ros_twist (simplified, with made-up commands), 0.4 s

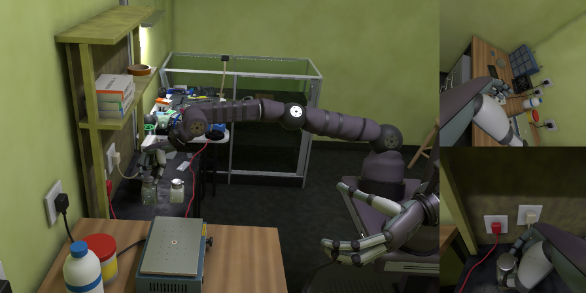R 896 -9 803, 21 48 -85, 92 -39 0, 18, tips 14 15 140, 16 59 140, 7 36 67, -9 35 58, -23 34 52. L 433 489 1064, 90 -41 -14, -33 -86 39, 114, tips 15 24 137, 21 -109 141, 4 -109 141, -13 -110 136, -28 -111 118. Camera 654 1088 1502, 1 -89 -46, -100 -3 4

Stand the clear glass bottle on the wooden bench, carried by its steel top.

right_twist: {linear: {x: -0.007, y: -0.002, z: 0.023}, angular: {x: 0.00, y: 0.00, z: 0.00}}
right_gripper: {position: 0.003}
right_thumb: {thumb_x: 0.003, thumb_y: 0.002, thumb_z: -0.001}
right_index: {index_x: 0.000, index_y: 0.000, index_z: 0.000}
right_middle: {middle_x: 0.000, middle_y: 0.000, middle_z: 0.000}
right_ring: {ring_x: 0.000, ring_y: 0.005, ring_z: -0.001}
right_little: {little_x: 0.001, little_y: 0.005, little_z: -0.001}
left_twist: {linear: {x: 0.000, y: 0.000, z: 0.000}, angular: {x: 0.00, y: 0.00, z: 0.00}}
left_gripper: {position: 0.114}
left_thumb: {thumb_x: 0.000, thumb_y: 0.000, thumb_z: 0.000}
left_index: {index_x: 0.000, index_y: 0.000, index_z: 0.000}
left_middle: {middle_x: 0.000, middle_y: 0.000, middle_z: 0.000}
left_ring: {ring_x: 0.000, ring_y: 0.000, ring_z: 0.000}
left_little: {little_x: 0.000, little_y: 0.000, little_z: 0.000}
